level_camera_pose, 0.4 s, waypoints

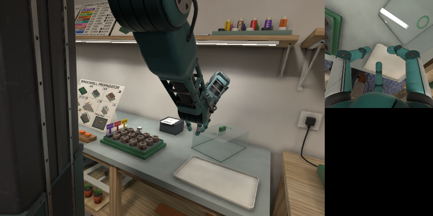R 179 286 797, 0 100 0, 84 0 -55, 46, tips 0 -31 152, 27 16 152, -27 16 152. Base. Camera 421, 2 24 97, 100 -7 0
R545572449500600500584500445046t500500500i500500500m500500500 B500500500

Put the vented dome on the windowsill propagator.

R544571449500600500584500445046 B539502553
